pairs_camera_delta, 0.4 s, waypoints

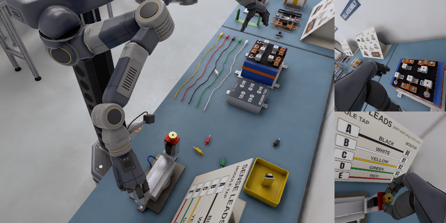R -84 216 774, 1 64 77, 45 68 -58, 19, tips 16 29 124, 24 63 125, 6 64 125, -10 42 56, -22 41 51. L 397 -388 1201, 8 67 74, -95 27 -15, 96, tips 15 12 123, 21 -106 124, 4 -106 125, -13 -107 122, -28 -104 102. Base. Camera 902, -1 -64 -76

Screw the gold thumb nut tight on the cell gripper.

R: position x=+0 y=-1 z=+1 rotation rx=+0.1 ry=+19.5 rz=+24.0 grip=-15 thumb thumb_x=+0 thumb_y=+20 thumb_z=-7 index index_x=-2 index_y=-11 index_z=-3 middle middle_x=-1 middle_y=-13 middle_z=-6 ring ring_x=-1 ring_y=+1 ring_z=-1 little little_x=+0 little_y=+0 little_z=+0 | L: position x=+0 y=+0 z=+0
